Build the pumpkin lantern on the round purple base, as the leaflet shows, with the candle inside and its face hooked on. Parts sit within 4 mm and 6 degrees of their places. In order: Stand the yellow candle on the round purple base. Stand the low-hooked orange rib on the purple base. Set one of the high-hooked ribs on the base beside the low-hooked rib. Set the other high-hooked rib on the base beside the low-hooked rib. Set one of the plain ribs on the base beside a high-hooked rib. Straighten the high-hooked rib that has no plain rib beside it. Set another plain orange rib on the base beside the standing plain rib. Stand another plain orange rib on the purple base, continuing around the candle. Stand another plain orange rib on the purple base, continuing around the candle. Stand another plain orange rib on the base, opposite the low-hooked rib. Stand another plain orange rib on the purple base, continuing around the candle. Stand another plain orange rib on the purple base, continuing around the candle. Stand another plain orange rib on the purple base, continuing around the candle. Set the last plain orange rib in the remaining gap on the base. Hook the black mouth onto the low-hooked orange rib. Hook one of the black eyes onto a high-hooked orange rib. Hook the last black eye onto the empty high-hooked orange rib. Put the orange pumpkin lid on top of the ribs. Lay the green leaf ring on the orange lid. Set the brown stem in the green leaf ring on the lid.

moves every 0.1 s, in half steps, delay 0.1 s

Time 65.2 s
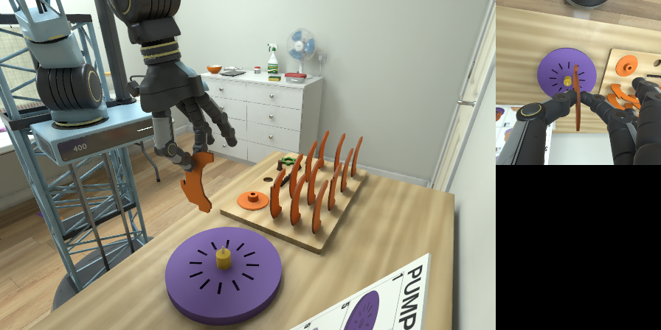C527 R472560371516599501552491585000t500487675i530596676m500509678r470596676e384425420

R492588495498504502500
R496574500
R500552502
R500528500
R500510500
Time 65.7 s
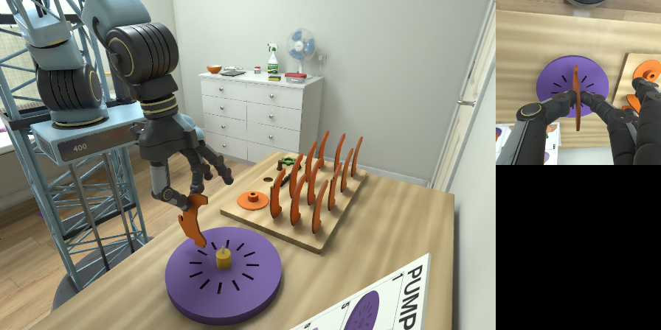C527 R471578370515599500555492583000t500487675i530596676m500509678r470596676e389430411

hold
hold
hold
R500502498502500498500
R502506498
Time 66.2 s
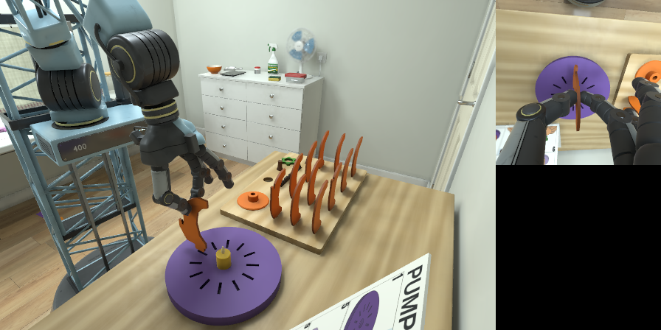C527 R471579370515599500554491583000t500487675i530596676m500509678r470596676e389430410

R502510496504500498500
R502510498
R500510500
R498510500
R500510500
